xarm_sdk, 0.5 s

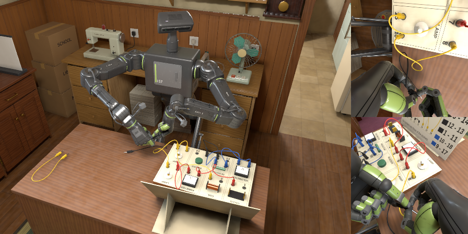R 424 36 903, -63 24 -74, 66 66 -35, 1, tips 19 35 106, 19 57 107, 6 45 63, -10 43 56, -22 42 51. L 418 49 923, 48 -68 -55, 57 -24 79, 0, tips 15 -35 124, 18 -56 126, 6 -44 63, -10 -41 57, -22 -41 51. Base. Camera 1437 487 1827, -78 -25 -58, -32 95 1
right.set_servo_cartesian([424.2, 35.9, 902.8, -154.4, -34.8, 119.4])
right.set_gripper_position(10)
right.move_thumb(19.0, 34.6, 106.2)
right.move_index(19.1, 56.7, 106.9)
right.move_middle(6.5, 44.7, 63.1)
right.move_ring(-10.0, 43.4, 55.6)
right.move_little(-22.0, 41.9, 51.0)
left.set_servo_cartesian([417.7, 49.3, 923.1, 125.0, 16.1, 45.8])
left.set_gripper_position(0)
left.move_thumb(15.3, -35.3, 123.8)
left.move_index(17.8, -56.2, 125.6)
left.move_middle(6.1, -43.9, 63.4)
left.move_ring(-9.7, -41.2, 56.9)
left.move_little(-21.7, -41.4, 51.2)
base.move(0.0, 0.0, 0.0)

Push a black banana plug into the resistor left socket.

right.set_servo_cartesian([424.0, 35.6, 902.6, -154.4, -34.8, 119.4])
right.set_gripper_position(114)
right.move_thumb(18.9, 25.7, 107.6)
right.move_index(17.7, 66.5, 107.0)
right.move_middle(6.5, 43.7, 67.1)
right.move_ring(-10.0, 42.4, 57.6)
right.move_little(-22.0, 41.9, 53.0)
left.set_servo_cartesian([418.0, 49.5, 923.1, 125.0, 16.1, 45.8])
left.set_gripper_position(4)
left.move_thumb(17.4, -56.9, 115.2)
left.move_index(19.9, -33.8, 115.4)
left.move_middle(6.1, -44.6, 62.8)
left.move_ring(-10.7, -42.6, 55.5)
left.move_little(-21.4, -41.3, 51.0)
base.move(0.1, -0.1, 0.0)
